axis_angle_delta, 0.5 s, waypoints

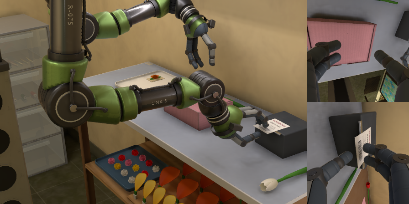R 528 -293 80, 90 -12 -42, 42 -5 91, 17, tips 0 -17 145, 12 16 147, -12 17 147. L 604 14 178, 2 -34 -94, -3 -94 34, 55, tips 0 36 145, 12 -35 147, -12 -36 147. Base. Camera -326 -1044 651, 52 76 -40, 81 -58 -4

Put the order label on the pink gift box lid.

right position: 1.3 -0.2 -0.2; rotation: -0.08 -0.99 -0.09 1.0; gripper: 1.2; thumb: 0.0 0.3 0.0; index: 0.0 -0.4 0.0; middle: 0.0 -0.5 0.0
left position: 0.0 0.0 0.0; gripper: 5.5; thumb: 0.0 0.0 0.0; index: 0.0 0.0 0.0; middle: 0.0 0.0 0.0
base: 0.0 0.0 0.0
